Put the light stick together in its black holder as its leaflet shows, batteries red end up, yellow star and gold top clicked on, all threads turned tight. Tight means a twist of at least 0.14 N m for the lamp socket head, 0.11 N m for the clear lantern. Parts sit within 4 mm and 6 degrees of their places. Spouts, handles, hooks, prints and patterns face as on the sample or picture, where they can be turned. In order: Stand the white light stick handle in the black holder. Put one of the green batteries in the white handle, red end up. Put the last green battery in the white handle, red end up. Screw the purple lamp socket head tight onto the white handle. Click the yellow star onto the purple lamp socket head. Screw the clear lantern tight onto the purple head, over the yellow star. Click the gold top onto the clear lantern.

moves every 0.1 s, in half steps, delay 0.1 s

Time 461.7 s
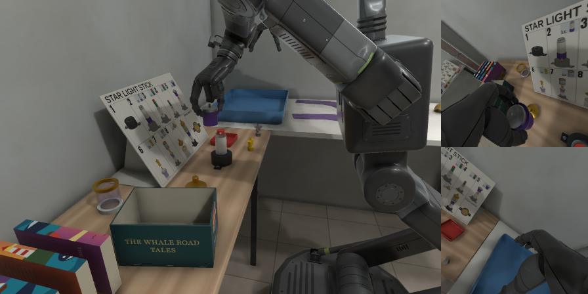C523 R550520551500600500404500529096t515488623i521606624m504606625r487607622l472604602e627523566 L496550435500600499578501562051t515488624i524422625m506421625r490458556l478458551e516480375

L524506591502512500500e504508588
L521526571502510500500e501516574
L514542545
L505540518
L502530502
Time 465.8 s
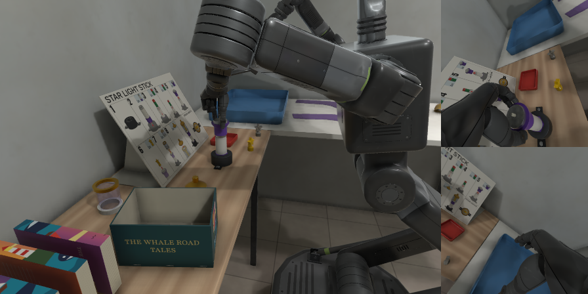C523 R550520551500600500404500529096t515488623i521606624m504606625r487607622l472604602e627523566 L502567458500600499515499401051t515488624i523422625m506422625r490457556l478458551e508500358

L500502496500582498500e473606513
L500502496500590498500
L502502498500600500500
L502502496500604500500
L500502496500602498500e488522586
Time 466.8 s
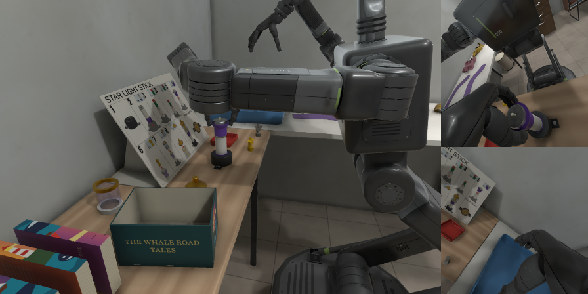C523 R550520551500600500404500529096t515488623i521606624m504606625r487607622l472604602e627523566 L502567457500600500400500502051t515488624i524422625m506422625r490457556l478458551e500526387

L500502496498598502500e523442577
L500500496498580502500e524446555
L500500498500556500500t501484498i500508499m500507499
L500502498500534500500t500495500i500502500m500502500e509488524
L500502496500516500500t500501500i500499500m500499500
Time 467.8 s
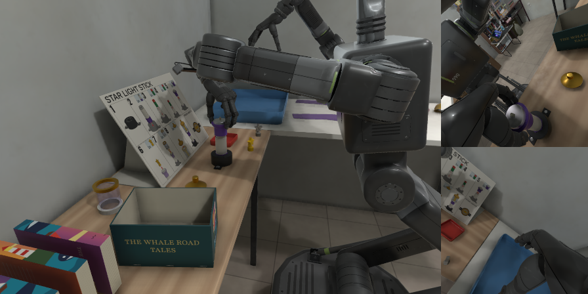C523 R550520551500600500404500529096t515488623i521606624m504606625r487607622l472604602e627523566 L502567457500600500428500569058t515491625i524418625m506418625r490457556l478458551e505514404

L502498498500496500500t500501500m500497500l501502506
L502498498500476500500t500499500r500501506
L500498498500452500500e495498478
L500498496500426500500r500501504l500500502
L500496496502406500500r500500502l500500502
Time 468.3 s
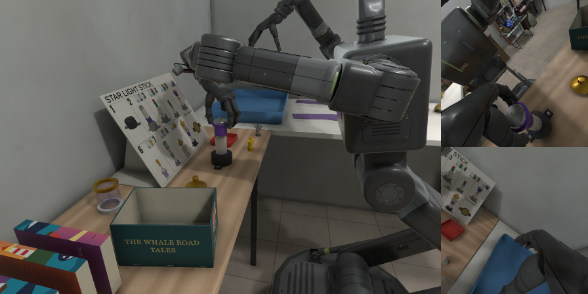C523 R550520551500600500404500529096t515488623i521606624m504606625r487607622l472604602e627523566 L502567457500600500413500549063t515493625i524415625m506414625r490459563l479461557e504514401

L502498496502398500500r500500502e483500419
L500496498502394500500l500500502
L500496498502394500500e496484406
L502496498502394500500
L502498496502396500500e512468406
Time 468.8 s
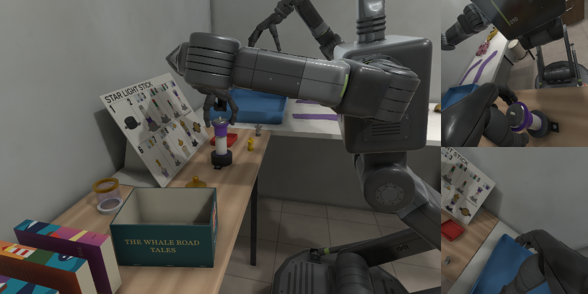C523 R550520551500600500404500529096t515488623i521606624m504606625r487607622l472604602e627523566 L502567457499600499409499458063t515493625i524415625m506414625r490460566l478461560e501513380

L502498496502396500500
Re498500500 L500498498502394500500e529440431
L502496498502396500500
L504496498502404500500e550390490
L504498500502410500500
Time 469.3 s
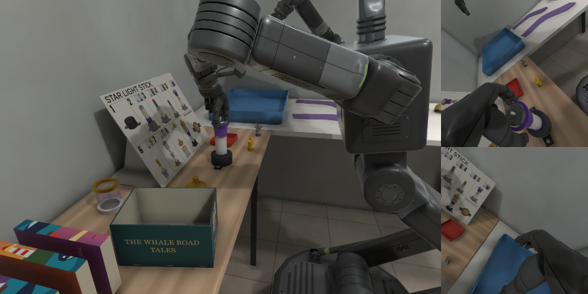C523 R550520551500600500404500529096t515488623i521606624m504606625r487607622l472604602e627523566 L502567457500600499481499402063t515493625i524415625m506414625r490460566l478461560e507500361

L502496500502430500500
L502498498502454500500
L500498498500468500500
L498498496500472500500
L498496496500474500500e550454556
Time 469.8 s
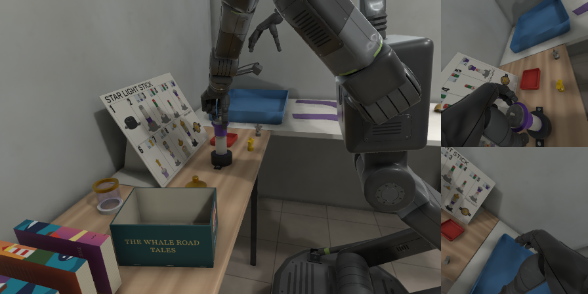C523 R550520551500600500404500529096t515488623i521606624m504606625r487607622l472604602e627523566 L502567457500600500531500405063t515493625i524415625m506414625r490460566l478461560e523472373

L502498498500474500500e534472538
L502498498500474500500e523484525
L502498498500470500500e515488519
L500498498500456500500e492506498
L500498500500438500500e467526485
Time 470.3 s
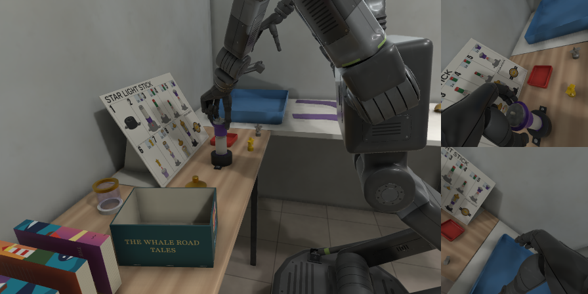C523 R550520551500600500404500529096t515488623i521606624m504606625r487607622l472604602e627523566 L502567457500600499554500416063t515493625i524415625m506414625r490460566l478461560e532465382

L498498500502426500500e456538492
L500496500502414500500e455542514
L500498498500402500500e450552536
L500498498500398500500e448566552
L500500498498394500500e457564566
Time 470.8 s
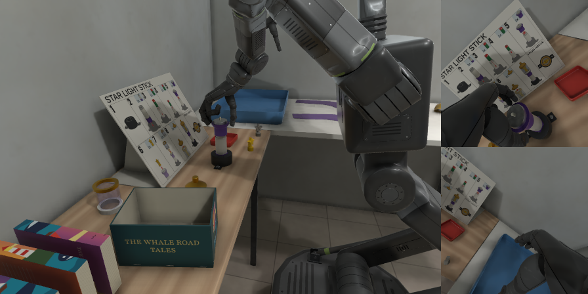C523 R550520551500600500404500529096t515488623i521606624m504606625r487607622l472604602e627523566 L502567457500600501597500477063t515493625i524415625m506414625r490460566l478461560e521474383

L500500496498396500500
L502498496498394500500
L504498498500396500500
L504500498500398500500t500498500i500503500m500503500e493542562
L500498498500416500500t500495500i500505500m500505500e476560537
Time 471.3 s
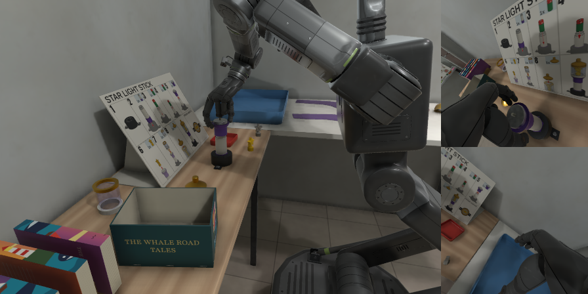C523 R550520551500600500404500529096t515488623i521606624m504606625r487607622l472604602e627523566 L502567457499600500575500567063t515493625i524415625m506414625r490460566l478461560e517485401

L500498496500440498500i500505500m500505500e473560521
L500500496500470500500t500496500i500505500m500505500
L500500496500494500500t500501500i500505500m500505500
L502498498500504500500t501500500i500501500m501500500
L502498498500510500500t501491499i499502500m500502499r500500499l501500499e496506498
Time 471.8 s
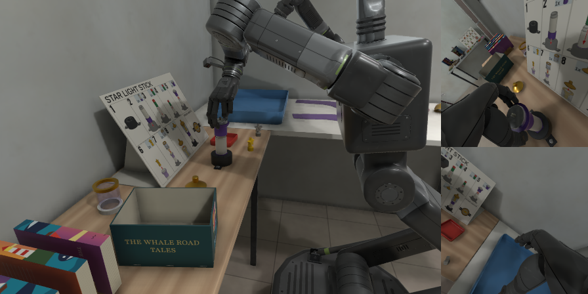C523 R550520551500600500404500529096t515488623i521606624m504606625r487607622l472604602e627523566 L502567457500600500546500589054t515490625i524421625m506421625r490460566l478461560e512495406

L502498498500526500500t501482498i499505499m500505498r500500497l501500497e490512492
L500500498500546500500t500478497i499510499m500509498
L500498498500572500500t500481497r500500497l501500497
L500498496502592500500t500479497i499512499m500511498r500500497
L500498496502602500500l500500498e491484432
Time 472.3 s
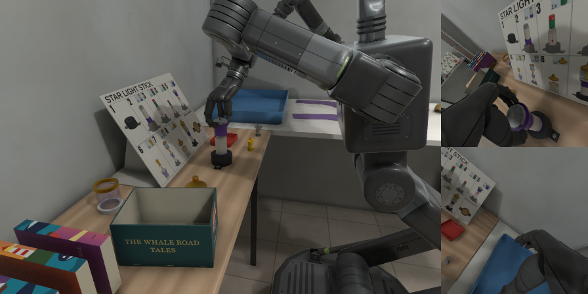C523 R550520551500600500404500529096t515488623i521606624m504606625r487607622l472604602e627523566 L502567457500600499578500562051t515487624i524421625m506421625r490460562l479461556e511495401

L500498498500604500500t501479497r500500497l500500498
L502500498500604500500e490498415
L502498498500604500500r500499497l500499498
L502498496500604500500
L502500496502602500500e494528400
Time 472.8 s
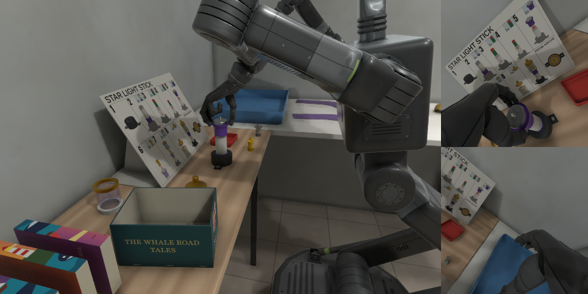C523 R550520551500600500404500529096t515488623i521606624m504606625r487607622l472604602e627522566 L502567457500600499596500472051t515487624i524421626m506421625r491459558l479460553e508494379

L500500496502598498500r499499499l500499498
L500500496500594498500
L500500498500586500500
L500500498502580500500t500479497r500499499
L500500496502576498500
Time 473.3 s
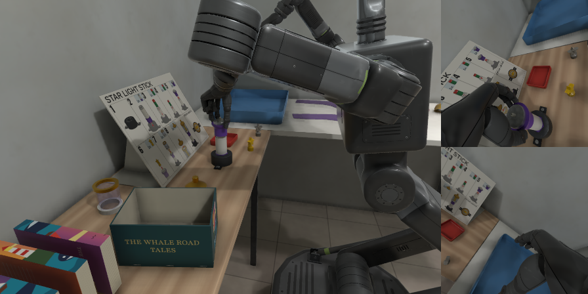C523 R550520551500600500404500529096t515488623i521606624m504606625r487607622l472604602e627523566 L502567457499600500542500409051t515487624i524421626m506421625r490458557l478459551e507502358

L500500496500574498500
L500500498498574498500
L498500498498578498500
L500500498500590498500
L500500496500598498500
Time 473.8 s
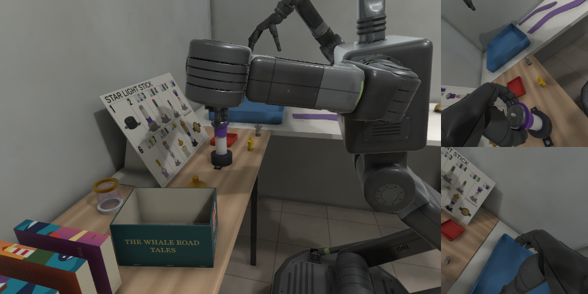C523 R550520551500600500404500529096t515488623i521606624m504606625r487607622l472604602e627523566 L502567457499600500472500404051t515487624i524421626m506421625r490458556l478459551e503515357

L500500496500602498500e483536575
L500500498500604500500
L502500498498604502500
L502500498498604502500e497506604
L500500498498602500500
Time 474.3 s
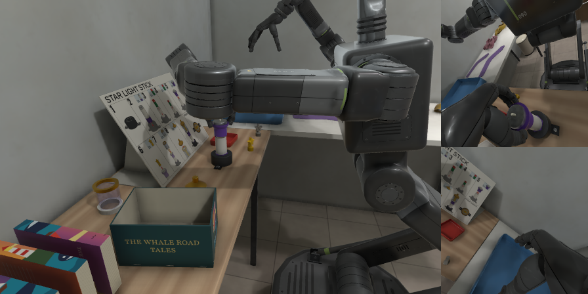C523 R550520551500600500404500529096t515488623i521606624m504606625r487607622l472604602e627523566 L502567457500600500406500465051t515487624i524421626m506421625r490458556l478459551e499525376

L500500498500604500500e512490597
L500500498500606502500e520460589
L500500498500596502500e525438577
L500500498500578502500e523442559
L500498498500554502500t500486499i500507499m500507499
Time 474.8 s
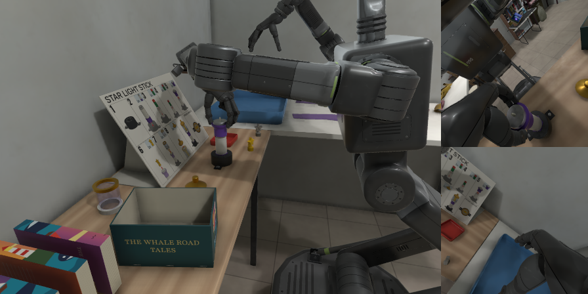C523 R550520551500600500404500529096t515488623i521606624m504606625r487607622l472604602e627523566 L502567457501600500415500553051t515487624i524421626m506421625r490458556l478459551e503518399

L500498498500530500500t500497500i500502500m500502500e509486520
L500500498500514500500t500501500i500499500m500499500
Lt500501500i500498500m500499500
Lt500502500i500498500m500498500
Lt500502500i500498500m500498500
L502498498t500504500i500495500m500495500r500501502l500501501
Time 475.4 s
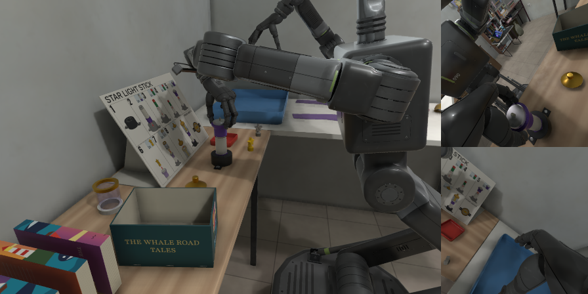C523 R550520551500600500404500529096t515488623i521606624m504606625r487607622l472604602e627523566 L502568457501600500427501569055t515490625i524419626m506419625r490458556l478459551e505513404

Lt500503500r500503503l500502505
Lt500501500r500501506l500501504
L502498496500494500500i499499500r500501504
L500498496500476500500r500500503l501500502
L500498498500450500500r500500502
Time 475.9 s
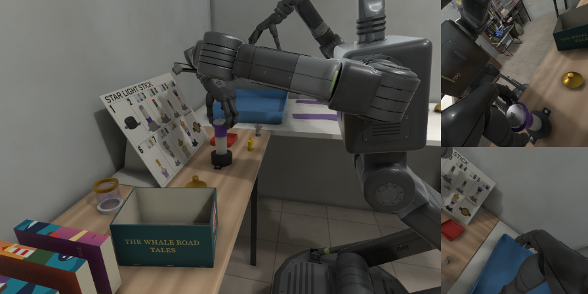C523 R550520551500600500404500529096t515488623i521606624m504606625r487607622l472604602e627523566 L502568457500600500426500568063t515492625i524414626m506414625r490460561l478460555e505514404

L500498498500422500500r500500502l500500502e488502455
L502498496500404500500r500500502l500500502
L502496496502398500500r500500502e486492417
L502498496502396500500r500500502l500500502
L500496498500396500500e496486406
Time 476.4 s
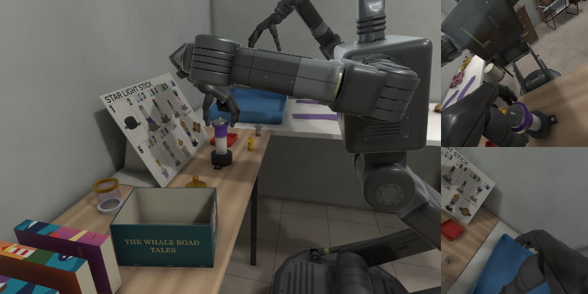C523 R550520551500600500404500529096t515488623i521606624m504606625r487607622l472604602e627523566 L502568457500600500400500504063t515492624i523414626m506414625r490460565l478461558e502514390

L502498498500396500500
L502498498502396500500e512468408
L502496498502396500500
L502496498502394502500e531436433
L502498498502398502500e542410462
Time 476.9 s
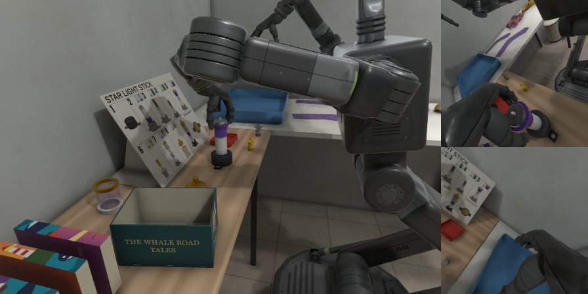C523 R550520551500600500404500529096t515488623i521606624m504606625r487607622l472604602e627523566 L502568457500600499440499420063t515492624i523414626m506414625r490460566l478460559e503507366

L502496498502404500500
L504498500502410500500e574360543
L502496500502434500500
L500496496500460500500
L500498496500474500500
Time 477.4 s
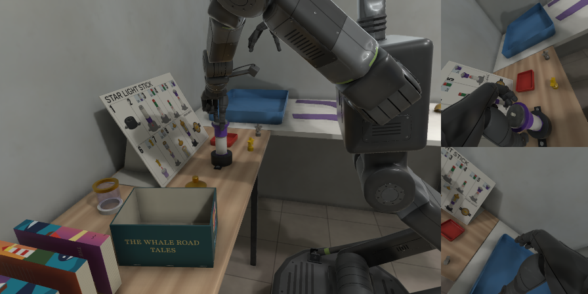C523 R550520551500600500404500529096t515488623i521606624m504606625r487607622l472604602e627523566 L502567457500600500517500402063t515492625i523414626m506414625r490460566l478460559e519478368

L500498496500476500500
L500498498500476500500e544458550
L502498498500478500500e532472537
L502498498500478500500e521484523
L502498498500476500500e515488517
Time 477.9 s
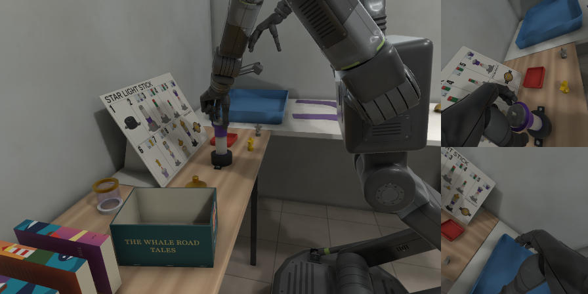C523 R550520551500600500404500529096t515488623i521606624m504606625r487607622l472604602e627523566 L502568457500600500539500408063t515492624i523414626m506414625r490460566l478460559e529467380

L500498498500476500500e511490515
L500498498500462500500e492506498
L502498500500444500500e469526483
L498496500502430502500e458536488
L498496500502416502500e456540510
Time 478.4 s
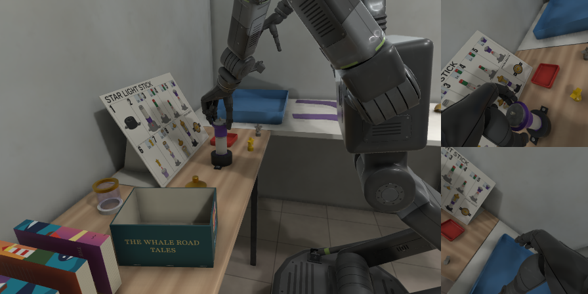C523 R550520551500600500404500529096t515488623i521606624m504606625r487607622l472604602e627523566 L502568457500600499566499425063t515492624i523414626m506414625r490460566l478460559e528467380

L500498498500404500500e452550534
L502500498500398500500e450562550
L502500498500394500500e453568562
L500500496498394500500
L500500496498396498500
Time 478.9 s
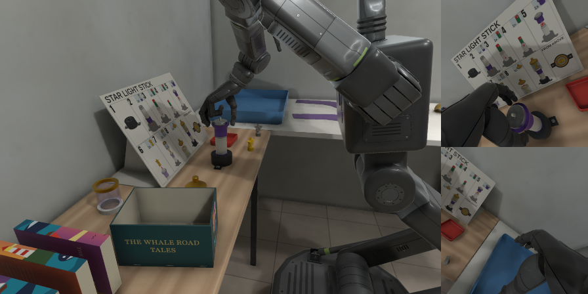C523 R550520551500600500404500529096t515488623i521606624m504606625r487607622l472604602e627523566 L502567457500600501600500502063t515492624i523414626m506414625r490460566l478460559e516482388

L504498498500396500500
L504498498500396500500t500499500i500501500m500502500e497538566
L502498498498412500500t500495500i500504500m500505500e480558543
L500500496498434500500m500505500e473562521
L500500496500464500500t500496500i500504500m500505500
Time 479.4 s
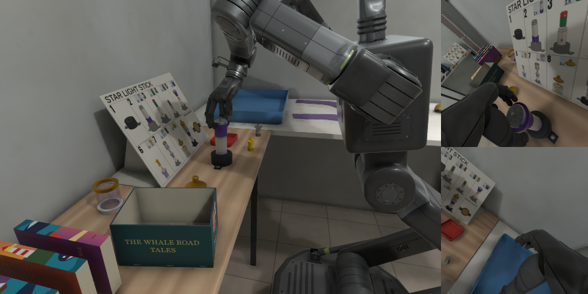C523 R550520551500600500404500529096t515488623i521606624m504606625r487607622l472604602e627523566 L502567457500600500559500581060t515491625i523415626m506416625r490460566l478460559e514491405

L500500496500490500500t500501500i500505500m500505500
L502498498500504500500m500501500
L502498498500510500500i500505500m500499500
L500498498502522500500t500497500i500501500m500502500e491508486
L500498498502540500500t500488499i500504499m500506499r500500498l501500499
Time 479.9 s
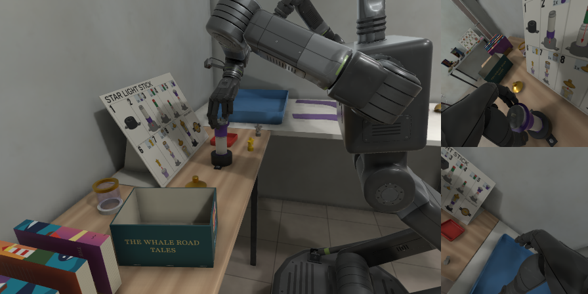C523 R550520551500600500404500529096t515488623i521606624m504606625r487607622l472604602e627523566 L502567457500600499548501588055t515490625i523421626m506420625r490460566l478460559e512495406

L500500498500566500500t501481498i500508499m500510498r500500497l501500497
L502498498500590500500t501479497i499510498m500510497r500500497
L502498498500600500500t501478497i499511499m500512498r500500497l501500498
L500498496500602500500r500500497l501500498e489488423
L500498496502604500500r500500497l500500498
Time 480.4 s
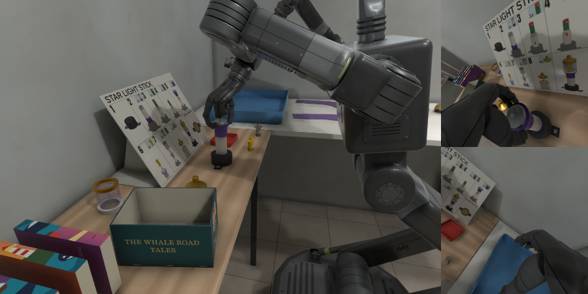C523 R550520551500600500404500529096t515488623i521606624m504606625r487607622l472604602e627523566 L502568457500600500591500541051t515488624i524422625m506422625r490460562l479460556e509495395

L502498498502604500500t500478497m500511497r500500497l500500498
L502498498500604500500e490518401
L502498496500604500500i499511498r500499498l500499498
L502498496500598500500e498530412
L502500496500596500500
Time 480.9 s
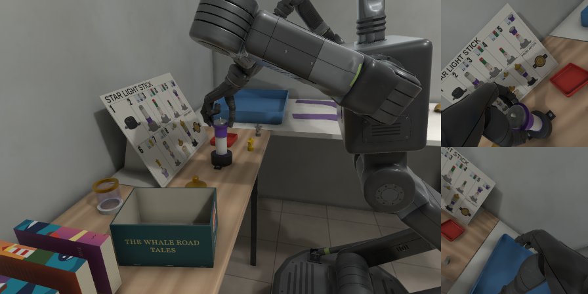C523 R550520551500600500404500529096t515488623i521606624m504606625r487607622l472604602e627523566 L502568457500600499587500450051t515488625i524422626m506422626r491460559l479460553e507497370

L500500496502588498500r499499498l500499498e503528442
L500498498502582498500
L500498498500574498500
L498500498500572498500r500498499e486556489
L500498498500574498500e480582495
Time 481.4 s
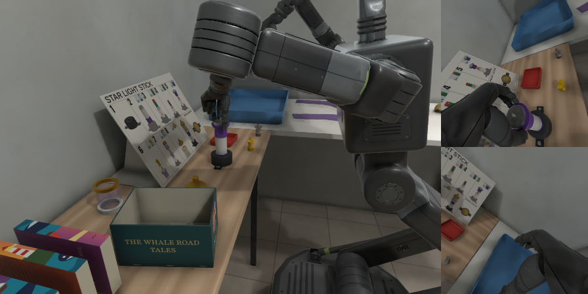C523 R550520551500600500404500529096t515488623i521606624m504606625r487607622l472604602e627523566 L502568457499600500525500403051t515488625i524422625m506422625r490459556l478458551e506505356

L500498496500576500500e477602511
L500500496500586500500e478592535
L500500496500598500500
L500500498500604500500
L500500498500604502500
